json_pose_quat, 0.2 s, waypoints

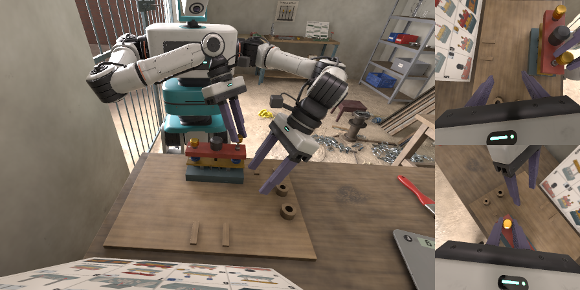R 426 136 1051, 37 30 -88, 64 -77 0, 26. L 553 175 1006, 5 -42 -91, -99 -11 0, 80. Base. Camera 920 21 1390, -80 8 -60, 8 100 3
{"right": {"position": [0.426, 0.136, 1.051], "rotation": [0.082, -0.913, -0.327, -0.231], "gripper": 0.026}, "left": {"position": [0.553, 0.175, 1.006], "rotation": [0.144, 0.725, -0.653, 0.163], "gripper": 0.080}, "base": [0.000, 0.000, 0.000]}

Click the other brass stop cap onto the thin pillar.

{"right": {"position": [0.425, 0.137, 1.048], "rotation": [0.084, -0.912, -0.328, -0.231], "gripper": 0.015}, "left": {"position": [0.554, 0.175, 1.006]}}
